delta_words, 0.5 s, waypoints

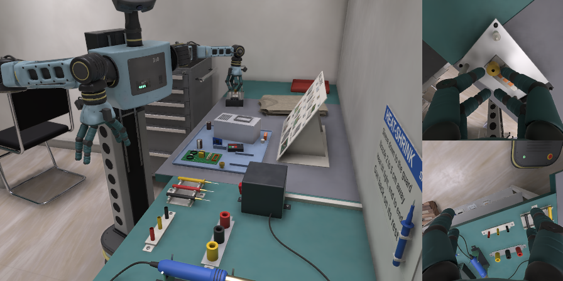R -304 382 792, 0 100 0, 60 0 80, 112, tips 19 -66 131, 19 66 131, -19 66 131, -19 -66 131. L 122 528 1892, -11 99 -8, 60 0 -80, 23, tips 19 20 131, 19 -19 131, -19 -10 128, -19 10 128. Base. Camera 602, -1 42 91, 100 2 0

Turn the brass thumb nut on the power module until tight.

R right 0 tipaway 0 L right 20 near 7 ccw 68 open 4t500501500i500498500m500489503r500512504 B500500500
